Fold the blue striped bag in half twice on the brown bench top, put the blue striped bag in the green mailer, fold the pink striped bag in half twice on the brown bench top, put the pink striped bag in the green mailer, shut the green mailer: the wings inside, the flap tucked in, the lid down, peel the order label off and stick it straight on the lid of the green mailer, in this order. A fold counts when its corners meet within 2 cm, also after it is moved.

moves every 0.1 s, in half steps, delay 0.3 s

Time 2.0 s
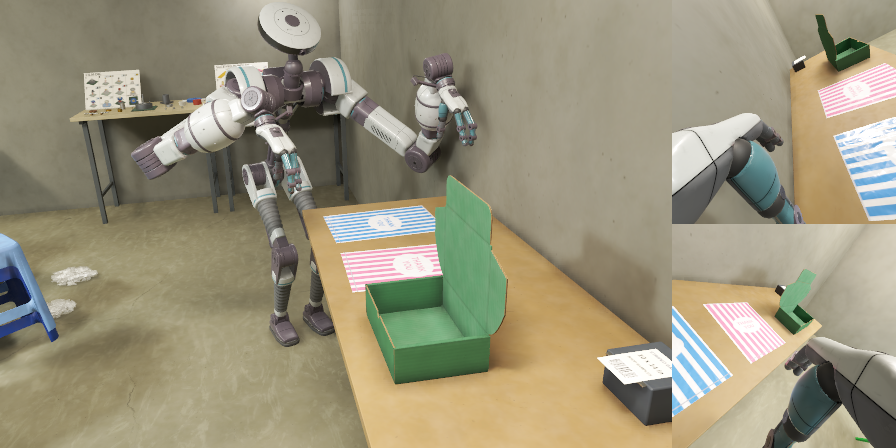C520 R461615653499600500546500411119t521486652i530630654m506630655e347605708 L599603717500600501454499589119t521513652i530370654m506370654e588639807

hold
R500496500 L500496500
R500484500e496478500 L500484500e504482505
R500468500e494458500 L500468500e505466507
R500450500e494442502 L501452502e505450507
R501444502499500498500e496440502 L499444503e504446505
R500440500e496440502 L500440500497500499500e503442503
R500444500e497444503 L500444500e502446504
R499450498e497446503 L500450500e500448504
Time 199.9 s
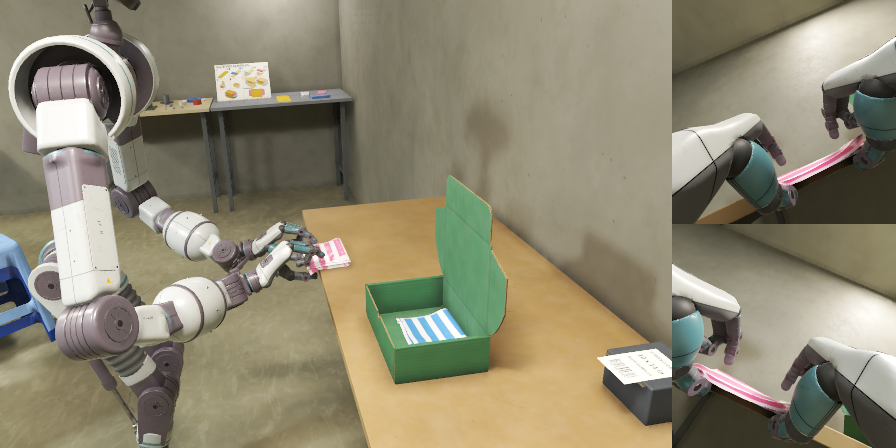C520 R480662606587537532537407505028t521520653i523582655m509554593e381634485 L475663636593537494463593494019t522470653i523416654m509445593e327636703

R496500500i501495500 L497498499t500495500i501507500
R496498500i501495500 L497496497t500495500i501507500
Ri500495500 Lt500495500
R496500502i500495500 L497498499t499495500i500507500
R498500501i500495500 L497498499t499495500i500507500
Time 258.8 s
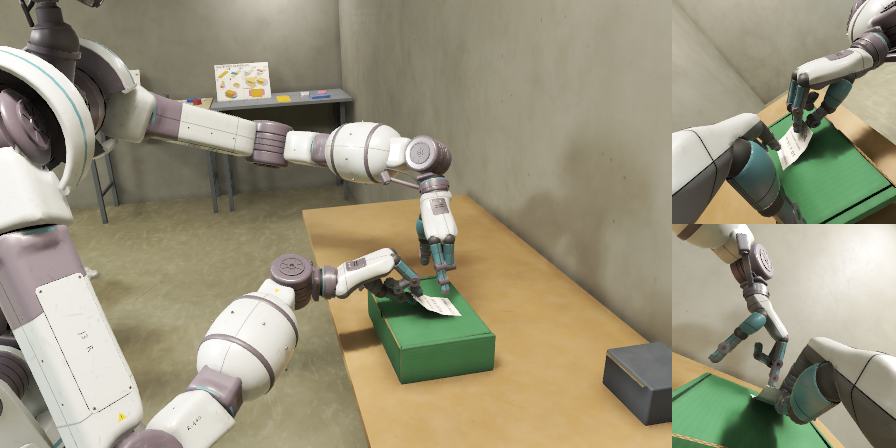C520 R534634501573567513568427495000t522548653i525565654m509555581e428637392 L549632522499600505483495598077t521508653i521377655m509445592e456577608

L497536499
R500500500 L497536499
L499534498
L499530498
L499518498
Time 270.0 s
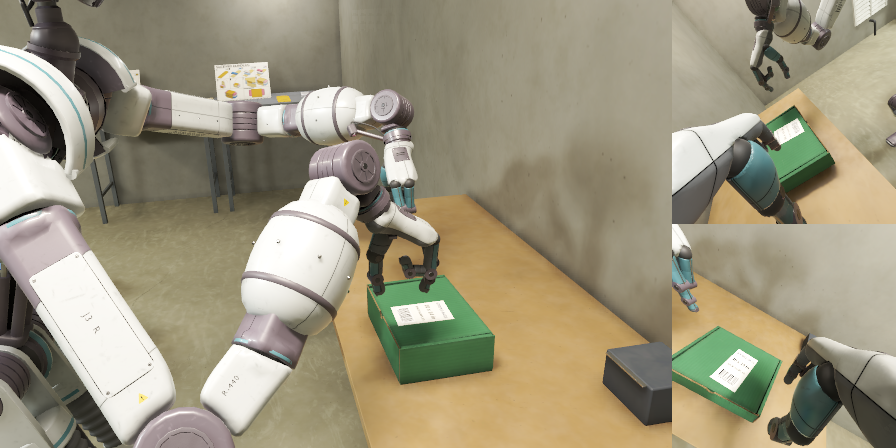C520 R525611468492599508598507516039t522517653i521598655m509555592e450619381 L533611553499600505483495598077t521509653i521377655m509446593e437566631

hold
R498500501
hold
hold
hold
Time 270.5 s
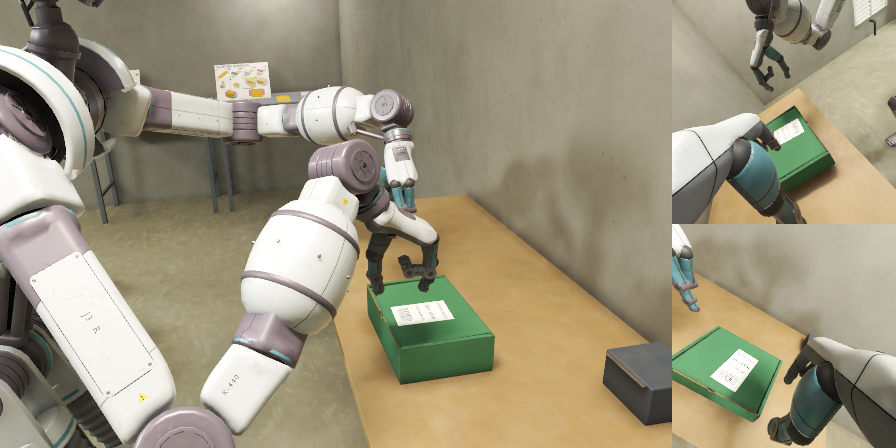C520 R525611468492599508598507516039t522517653i521598655m509555592e450619381 L533611553499600505483495598077t521509653i521377655m509446593e437566631

hold
hold
hold
hold
hold
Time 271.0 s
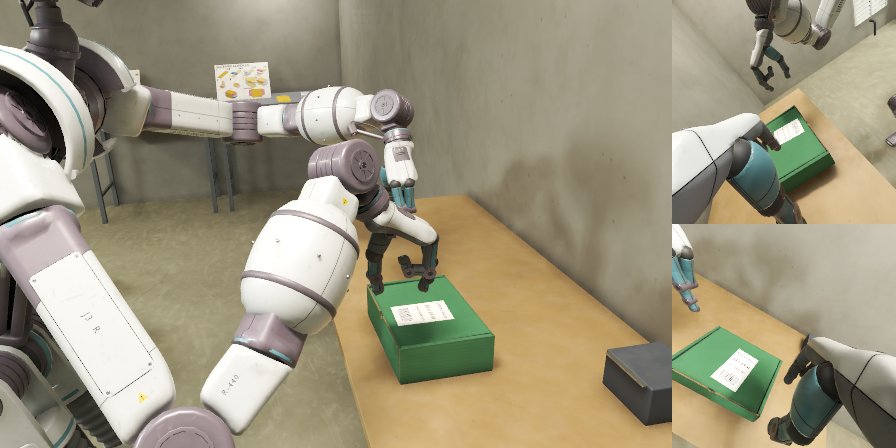C520 R525611468492599508598507516039t522517653i521598655m509555592e450619381 L533611553499600505483495598077t521509653i521377655m509446593e437566631

done
